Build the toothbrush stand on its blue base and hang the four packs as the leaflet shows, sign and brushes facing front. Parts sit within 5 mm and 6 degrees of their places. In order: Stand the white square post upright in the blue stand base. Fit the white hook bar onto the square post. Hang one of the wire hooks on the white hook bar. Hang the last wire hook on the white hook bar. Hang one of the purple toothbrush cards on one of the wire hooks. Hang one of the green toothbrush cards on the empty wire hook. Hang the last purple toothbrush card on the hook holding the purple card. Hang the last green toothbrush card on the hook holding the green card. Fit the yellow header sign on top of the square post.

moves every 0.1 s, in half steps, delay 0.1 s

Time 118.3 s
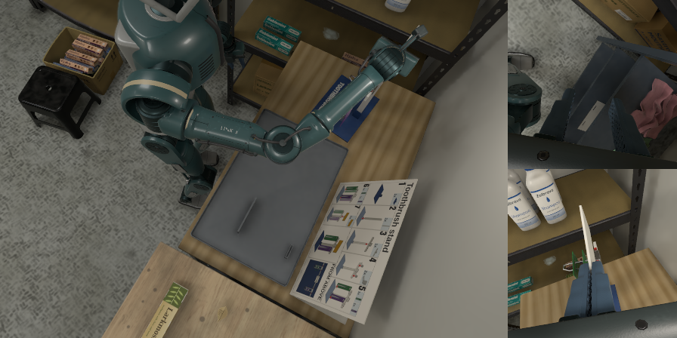C569 R617687412553553566579499438002e531681332 L505813484531595501595469491040e419733494

R500510500
R498508498498500502500
R496504498494500503500
R500502500491500507500
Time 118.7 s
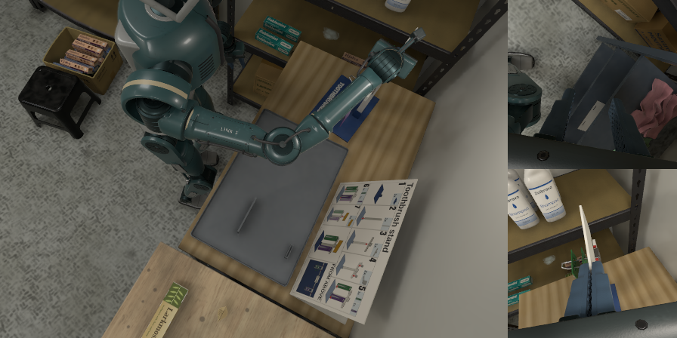C569 R617689412553554566579499438002e531681332 L505813484531595501595469491040e419733494

R503504504489500509500
R507504507487500510500
R507504507487502510500
R505504507489502509500
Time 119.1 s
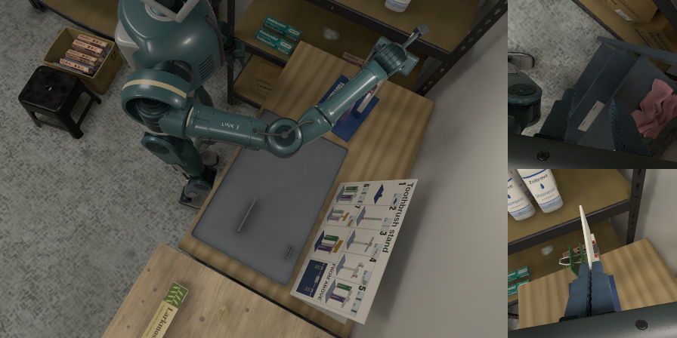C569 R618690413549563561579499438002e532677339 L505813484531595501595469491040e419733494

R505506507489500507500
R505508505491500507500
R503510504493500505500
R503510504
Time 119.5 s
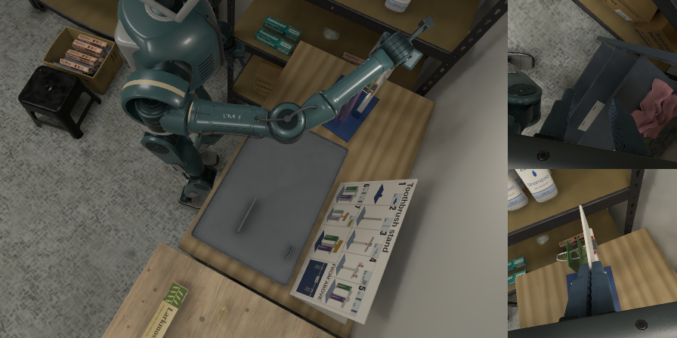C569 R619691414545570556579499438002e533674346 L505813484531595501595469491040e419733494

R502510502
R502512500
R500510500
hold
